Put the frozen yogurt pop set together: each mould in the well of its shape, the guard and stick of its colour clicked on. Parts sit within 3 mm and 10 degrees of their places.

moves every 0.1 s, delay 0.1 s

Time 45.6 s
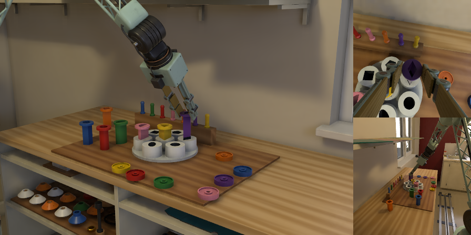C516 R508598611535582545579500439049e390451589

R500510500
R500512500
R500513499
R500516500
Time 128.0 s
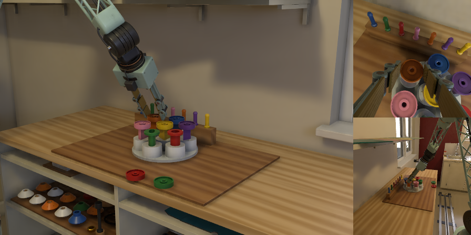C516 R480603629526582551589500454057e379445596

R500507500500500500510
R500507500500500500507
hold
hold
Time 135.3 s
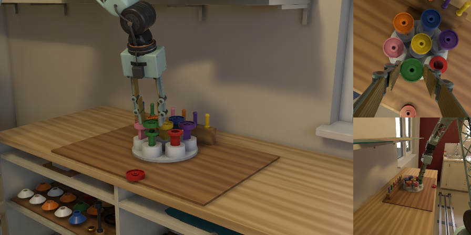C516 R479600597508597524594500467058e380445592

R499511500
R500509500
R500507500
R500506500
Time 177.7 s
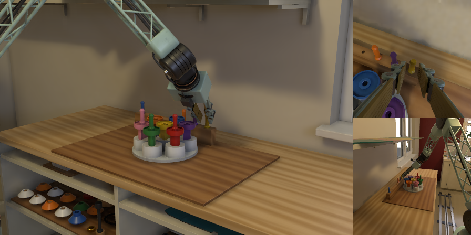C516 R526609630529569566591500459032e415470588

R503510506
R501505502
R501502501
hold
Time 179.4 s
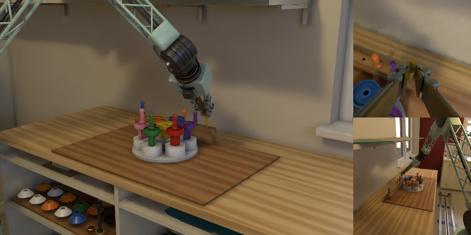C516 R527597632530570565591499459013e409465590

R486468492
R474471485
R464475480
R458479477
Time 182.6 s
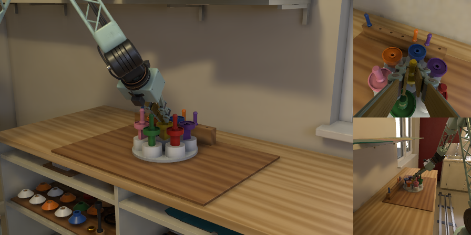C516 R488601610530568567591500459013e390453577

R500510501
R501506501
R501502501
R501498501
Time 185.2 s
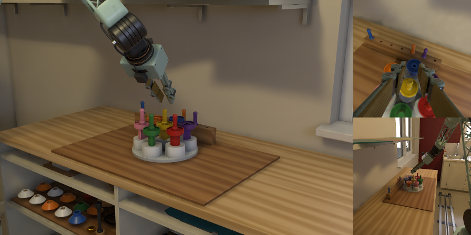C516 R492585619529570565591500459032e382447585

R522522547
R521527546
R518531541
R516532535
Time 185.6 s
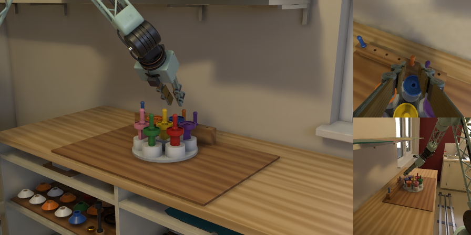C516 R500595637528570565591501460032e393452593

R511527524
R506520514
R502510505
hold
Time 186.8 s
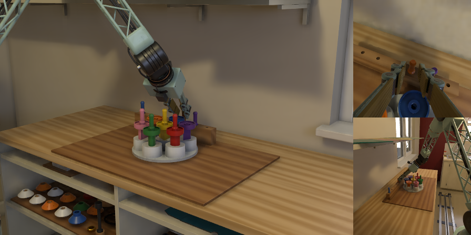C516 R505609648529570566591500459032e404460598

R503511507
hold
R500501501
hold
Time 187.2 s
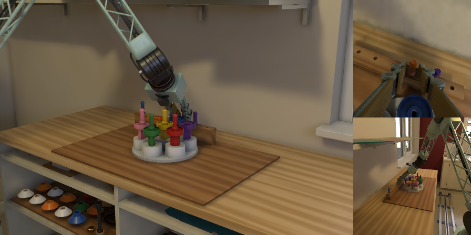C516 R506612650529569566591500459032e406462599

R500500500500500500468
hold
hold
hold
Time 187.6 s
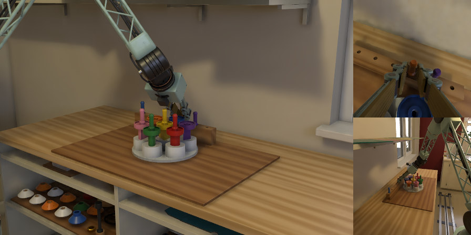C516 R506612650529569566591500459014e406462599

hold
hold
R500499500
R500493500
R500485500
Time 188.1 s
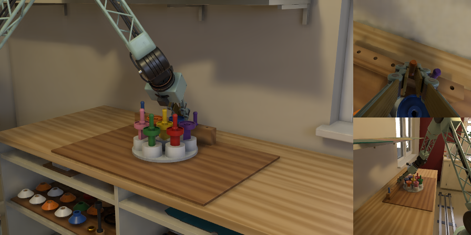C516 R506612650529569566591500459013e406461599

R500471500
R500460500
R498456499
R495459497
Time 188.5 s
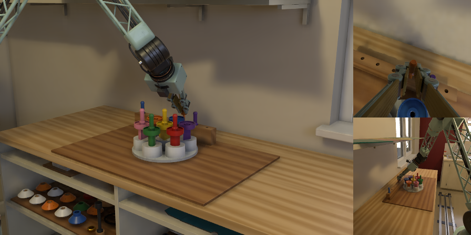C516 R506599650530570565591500459013e396455599

R486465489
R475468480
R466473472
R463478469
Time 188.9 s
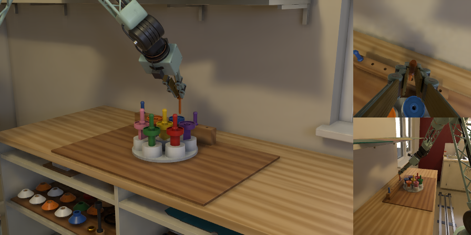C516 R499584644531569565591499458013e382446596

R461484468
R462489470
R469499475
R477508482
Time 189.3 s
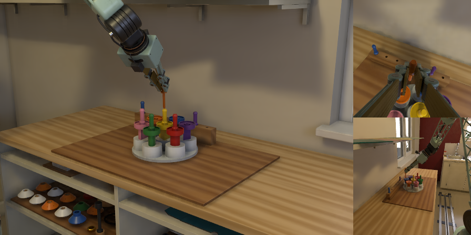C516 R483578631532569566591499458013e370441592

R489515491
R496516497
R500511500
hold
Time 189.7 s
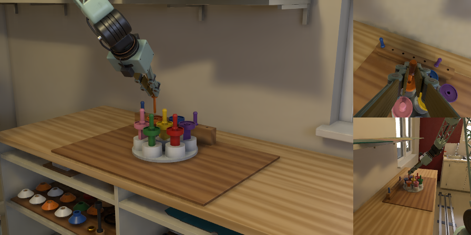C516 R479583628530569566591500459013e372442590

hold
hold
R501502500
R501503500
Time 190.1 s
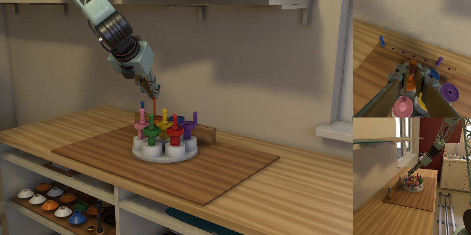C516 R479583628529569566591500459013e372442590

R501506501
R500509500
R500513500
R500517500
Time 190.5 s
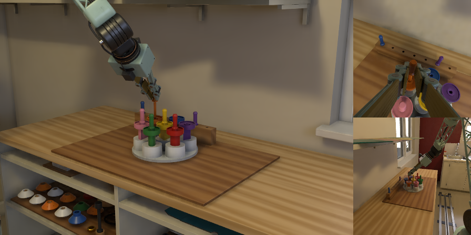C516 R479586628529569566591500459013e375443589

R500523500
R500528500
R500527500
R500521500
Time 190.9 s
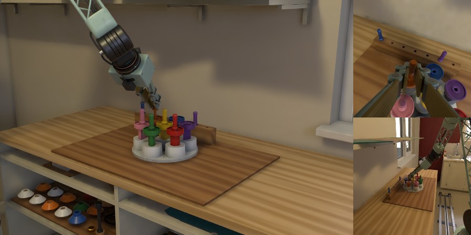C516 R479596628529569566591500459013e382447588

R499515499
R499512500
R499509500
R500511501
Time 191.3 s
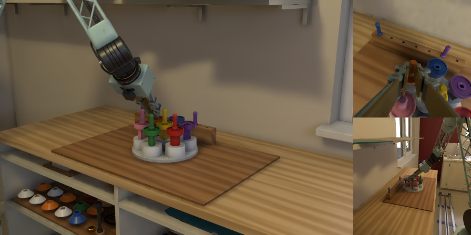C516 R479601628530568567591500459013e385448587

R500511501498500501500
R501510501
R501506501
R501502501
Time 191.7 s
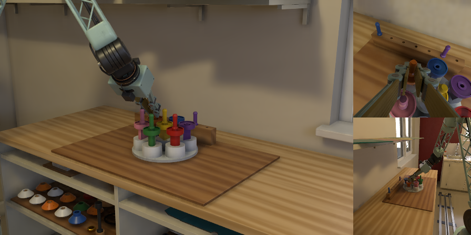C516 R479601628530568567591500459013e385449587

R500499501
R500495501
hold
hold
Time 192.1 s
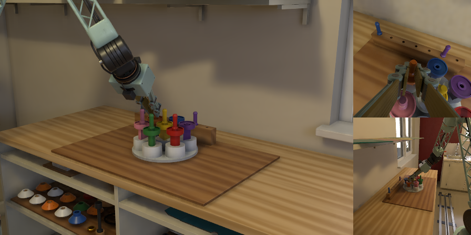C516 R479600628530569566591500459013e383448588

hold
hold
R500501499
R500503499500500500518
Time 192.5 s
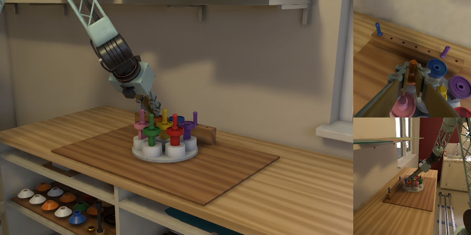C516 R479600628530570565591500459013e383448588

R500503500
hold
R500500500500500500500
hold
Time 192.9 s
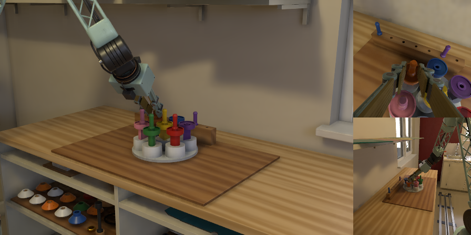C516 R479601628530569566591500459032e384448587

hold
R500499500
R500493500
R500485500
R500471500
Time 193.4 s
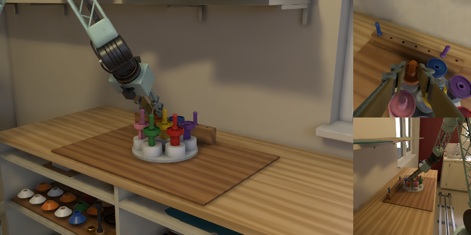C516 R479599628530569566591500459032e382447588

R504462501500501500500
R512465501500502500500
R523478502500504500500
R538496503501505500500
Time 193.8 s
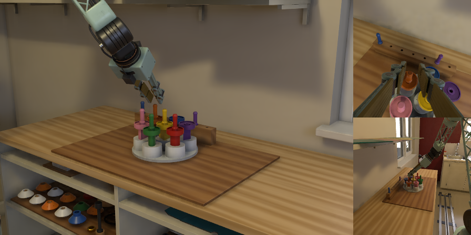C516 R482586628531570565590500457032e375443591

R546509505501506500500
R550521507501507499500
R547527509501508499500
R541532512500508498500
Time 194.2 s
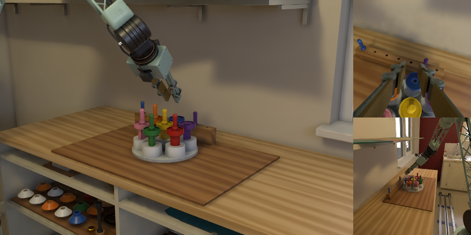C516 R500590630535570562587501450032e388450591

R533534515500507498500
R520527513
R512519509500503498500
R505509505
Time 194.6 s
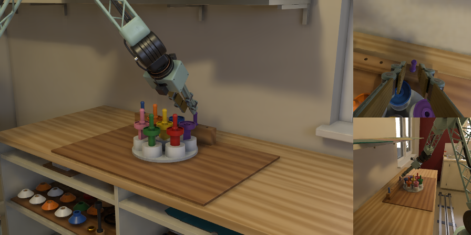C516 R512602636539570560584501445032e399457594

hold
R499501500
hold
hold
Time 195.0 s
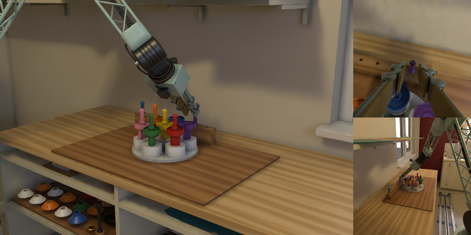C516 R513603637540569560583500444032e399457594

hold
R503506503
R505512506
R507517508
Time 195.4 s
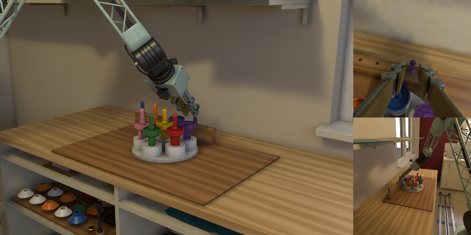C516 R514605638540569560583500444032e401458595

R506516509
R505514508
R504511506
R502505502
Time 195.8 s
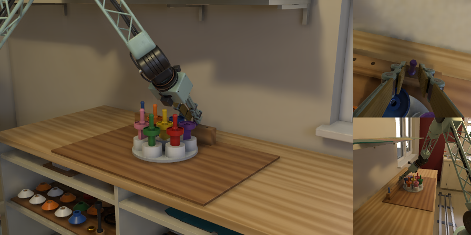C516 R516611641540569560583500444032e406462596

hold
hold
R500499500500501500468
hold
hold
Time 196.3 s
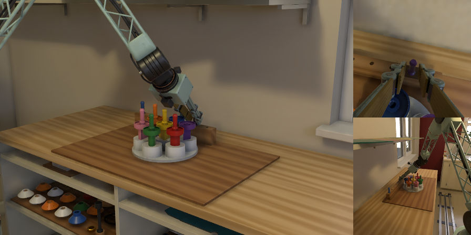C516 R516612641541569559582500443028e406462597

hold
hold
hold
R500499500
R500494500
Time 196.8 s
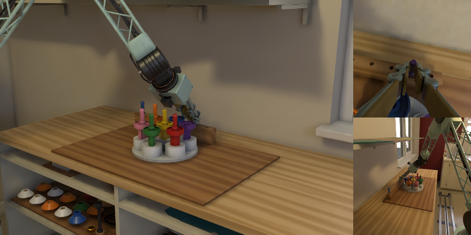C516 R516612641541569559582500443014e406462597

R500486500
R500472500
R500461500
R499457499
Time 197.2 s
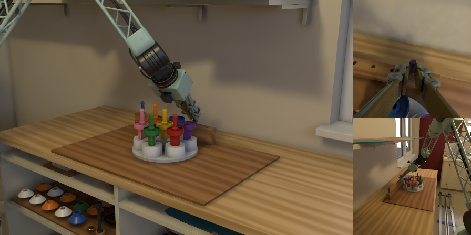C516 R516604641541569559582500443014e400457597

R499460496
R496465485
R492468471
R489472460501499500500
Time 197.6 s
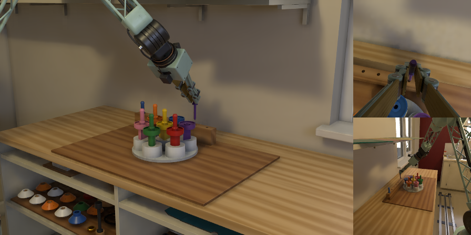C516 R515588637541570558582499443013e390450595

R488478455
R487484454
R486489455
R489499464
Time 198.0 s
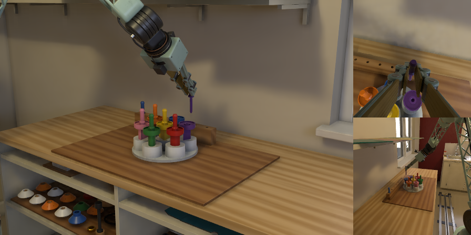C516 R510579619541569559582500443013e383447587

R493508474
R497515487
R499516496
R500510500
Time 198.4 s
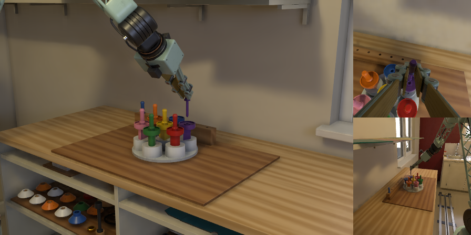C516 R507582609541569560583500444013e385449583

hold
hold
hold
R501502500
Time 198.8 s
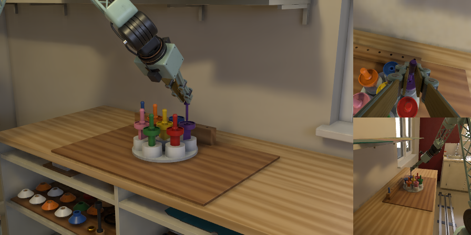C516 R507583610541570559583500444013e385449583

R501503500
R500506500
R499508500
R500512500
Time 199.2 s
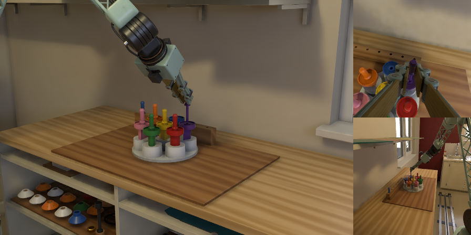C516 R507585610540570559583500444013e386450583

R500517500
R500524500
R500528500
R500527500
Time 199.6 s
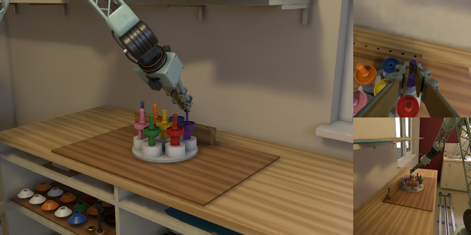C516 R507593610540569560583500444013e391453581

R500521500
R500515500
R500512500
R499509500
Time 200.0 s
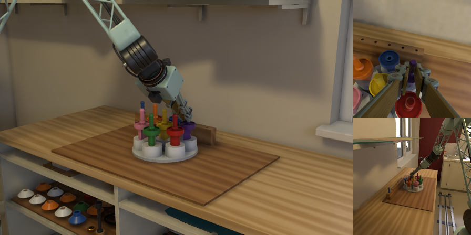C516 R507601610541569560583500444013e395456580

R500510501
R500511501
R500510501
R500506501
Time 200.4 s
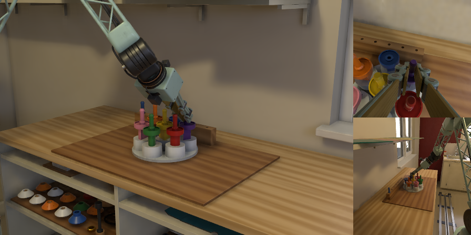C516 R507601610542568560583500444013e396456580

R500502501
R500498501
R500495500
R500495500
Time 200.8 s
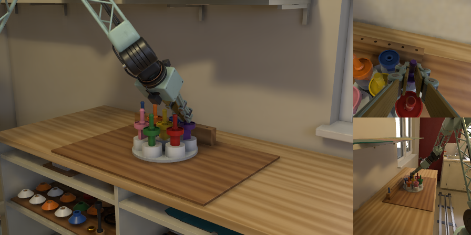C516 R507600610541569560583500444013e395455580

R500497500
hold
hold
R500502500
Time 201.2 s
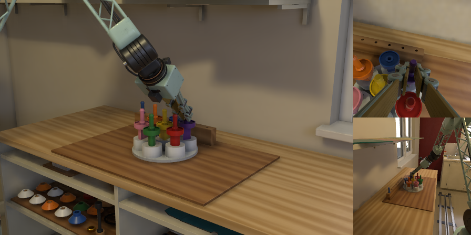C516 R507599610541570559583500444013e394455581

R500504500500500500518
hold
R500501500
hold
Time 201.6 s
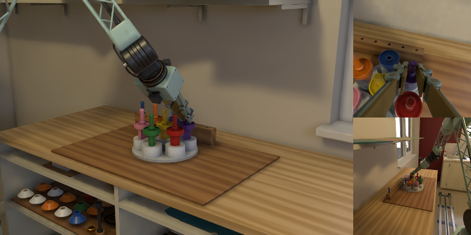C516 R507600610541569559583500444032e395455580

R500499500
R500493500
R500485500
R500473500
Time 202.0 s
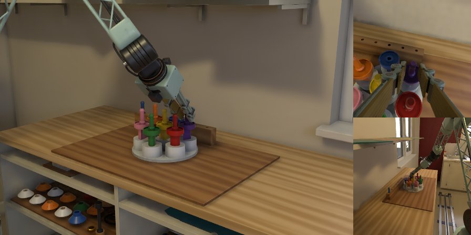C516 R507598610541569559583500444032e393454581

R499466501
R495468506
R490478514500499500500
R481489527501498500500
